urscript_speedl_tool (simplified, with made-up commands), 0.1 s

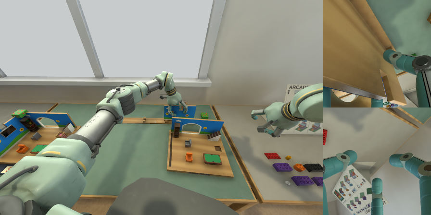R 436 360 355, 22 80 55, -3 -56 83, 49, tips 0 -41 146, 25 15 147, -24 14 147. L 114 496 573, 38 93 -1, 3 0 100, 44, tips 0 19 147, 31 -18 147, -31 -18 147. Base. Camera 589, 0 63 78, 100 0 0

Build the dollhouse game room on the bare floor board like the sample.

right: speedl(in_tool([0.000, 0.000, 0.000, 0.00, 0.00, 0.00]), a=5)
right: rq_move(167)
right: set_thumb([0.000, 0.000, 0.000])
right: set_index([0.000, 0.000, 0.000])
right: set_middle([0.000, 0.000, 0.000])
left: speedl(in_tool([0.000, 0.000, 0.000, 0.00, 0.00, 0.00]), a=5)
left: rq_move(201)
left: set_thumb([0.000, -0.161, -0.040])
left: set_index([-0.077, 0.047, 0.011])
left: set_middle([0.082, 0.046, 0.011])
set_base([0.000, 0.000, 0.00])
